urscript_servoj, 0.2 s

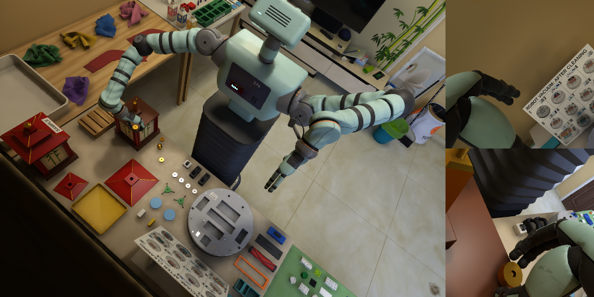R joints 30 63 -51 79 137 -93 -83, 352 -349 194, 0 1 -100, -47 88 1, 33, tips 13 16 104, 20 62 106, 6 62 105. L joints 12 137 10 122 134 -61 58, 366 293 640, 1 0 -100, -100 -1 -1, 81, tips 13 10 103, 18 -89 104, 3 -90 105. Torso joints 440. Base. Camera 816 235 1320, -51 -15 -85, -59 77 22
servoj([0.5296, 1.1020, -0.8827, 1.3789, 2.3923, -1.6299, -1.4540]) # right
rq_move(151) # right
set_thumb([0.013, 0.016, 0.104]) # right
set_index([0.020, 0.062, 0.106]) # right
set_middle([0.006, 0.062, 0.105]) # right
servoj([0.2012, 2.3985, 0.1789, 2.1252, 2.3438, -1.0675, 1.0096]) # left
rq_move(0) # left
set_thumb([0.013, 0.010, 0.103]) # left
set_index([0.018, -0.089, 0.104]) # left
set_middle([0.003, -0.090, 0.105]) # left
set_torso([0.440])
set_base([0.000, 0.000, 0.0000])

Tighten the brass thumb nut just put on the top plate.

servoj([0.5343, 1.0976, -0.8860, 1.3719, 2.3908, -1.6326, -1.4490]) # right
rq_move(165) # right
set_thumb([0.013, 0.019, 0.104]) # right
set_index([0.020, 0.058, 0.106]) # right
set_middle([0.006, 0.059, 0.105]) # right
servoj([0.1930, 2.3996, 0.1825, 2.1215, 2.3431, -1.0643, 1.0068]) # left
set_base([0.000, 0.000, 0.0004])
